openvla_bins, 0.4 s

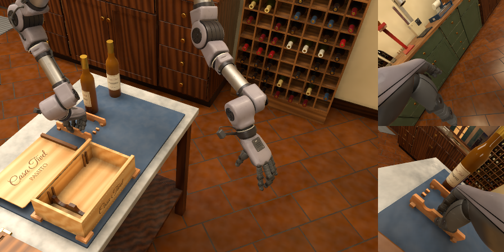R -463 8 1549, -4 73 68, 31 -64 70, 3, tips 15 35 124, 21 54 126, 5 53 125, -11 51 122, -28 49 109. L 200 158 1255, -5 74 68, -64 -54 55, 96, tips 15 12 123, 26 -105 124, 5 -106 125, -16 -106 122, -40 -102 103. Base. Camera 1115, 5 -74 -68

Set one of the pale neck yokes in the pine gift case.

129 122 123 128 128 128 0 128 128 129 128 127 128 128 128 128 128 127 127 128 128 128 128 128 128 128 128 128 255 128 128 128 128 128 128 128 128 128 128 128 128 128 128 128 128 128 128
